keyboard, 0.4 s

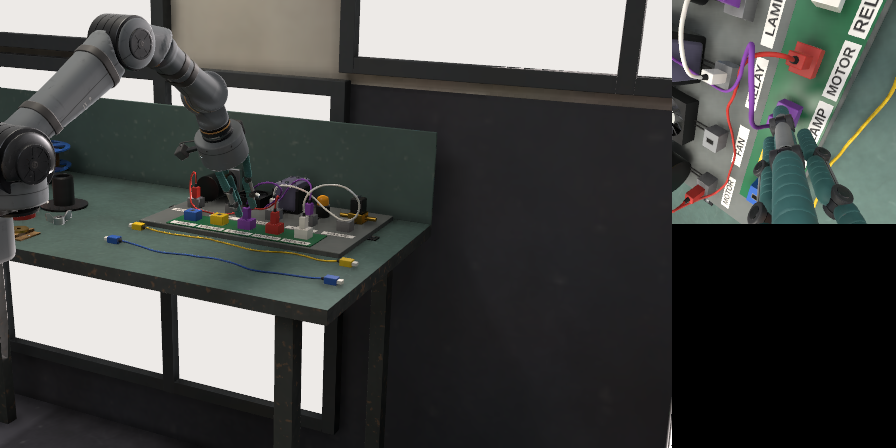R -190 481 1744, 20 87 45, 62 24 -75, 27. Base. Camera 555, 1 29 96, 100 -3 0

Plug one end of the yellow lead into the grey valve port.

> a11 r76 s31 l1
